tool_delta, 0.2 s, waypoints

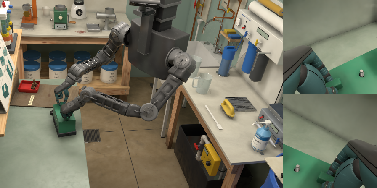R -350 1208 1671, 8 97 -24, -93 -1 -37, 3, tips 16 34 124, 16 59 125, 7 45 63, -10 43 56. L -296 1206 1544, -10 97 23, 93 1 36, 3, tips 15 -35 124, 15 -60 125, 7 -45 63, -11 -43 56. Base. Camera 1342, 6 54 84, 99 -12 0

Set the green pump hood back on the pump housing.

R500500501500499499503t500497500i499503500m500500500r500500500 L500501501500500500503t500503500i500497500m500501501r500500500 B500500500
